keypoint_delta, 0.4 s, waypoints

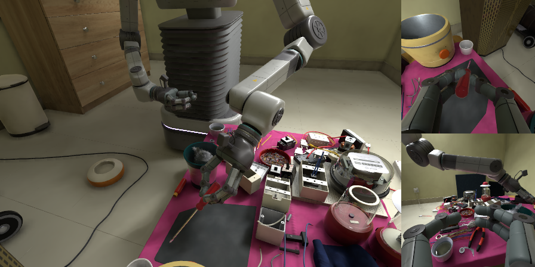R -39 305 690, 88 0 -48, -48 0 -88, 21, tips 0 -20 129, 12 18 130, -12 19 130. L 2 368 313, -60 62 -50, -61 5 79, 4, tips 0 9 144, 12 -12 146, -12 -11 146. Camera 750, -2 55 84, 100 4 0

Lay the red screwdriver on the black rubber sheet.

R500500500502500504498500496t500500500i500500500m500500500 L503553500501497493496497501t500485493i500512495m500512495
